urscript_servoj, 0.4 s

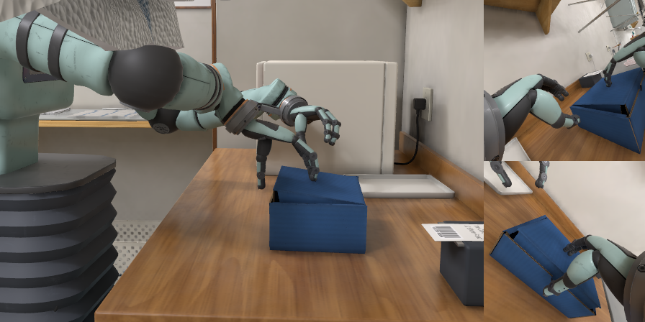R joints 73 28 -78 103 56 -105 126, 498 11 89, 19 0 -98, 98 0 19, 76, tips 12 -4 105, 18 83 105, 3 86 105. L joints 29 40 -16 92 106 -50 -10, 550 164 126, 16 -65 -75, -74 43 -52, 42, tips 13 -12 104, 18 -66 105, 4 -67 105. Torso joints 298. Base. Camera 546 -1027 298, -12 98 -17, 99 12 0
servoj([1.2746, 0.4840, -1.3533, 1.8001, 0.9798, -1.8272, 2.2026]) # right
rq_move(14) # right
set_thumb([0.012, -0.004, 0.105]) # right
set_index([0.018, 0.083, 0.105]) # right
set_middle([0.003, 0.086, 0.105]) # right
servoj([0.5042, 0.7057, -0.2848, 1.5970, 1.8559, -0.8663, -0.1750]) # left
rq_move(121) # left
set_thumb([0.013, -0.012, 0.104]) # left
set_index([0.018, -0.066, 0.105]) # left
set_middle([0.004, -0.067, 0.105]) # left
set_torso([0.298])
set_base([0.000, 0.000, 0.0000])

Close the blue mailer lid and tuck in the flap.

servoj([1.2576, 0.4783, -1.3544, 1.7757, 0.9994, -1.7940, 2.1749]) # right
rq_move(26) # right
set_index([0.018, 0.081, 0.106]) # right
set_middle([0.003, 0.080, 0.105]) # right
servoj([0.6729, 0.7826, -0.3830, 1.5028, 1.9155, -1.0966, -0.1965]) # left
rq_move(123) # left
set_thumb([0.013, -0.011, 0.104]) # left
set_index([0.017, -0.066, 0.105]) # left
set_middle([0.004, -0.068, 0.105]) # left
